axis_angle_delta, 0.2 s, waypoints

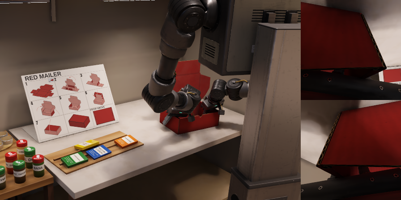R 571 -122 28, 53 -6 -84, -22 95 -21, 28. L 514 119 27, 45 30 -84, -22 95 22, 24. Base. Camera -1029 740 741, 89 -30 -34, -31 -95 5

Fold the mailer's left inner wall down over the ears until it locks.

right position: -0.8 -0.2 5.0; rotation: 0.97 -0.24 0.00 8.2; gripper: 3.6
left position: 0.1 -0.1 -0.8; rotation: 0.54 -0.69 -0.48 1.5; gripper: 2.2
base: 0.0 0.0 0.0
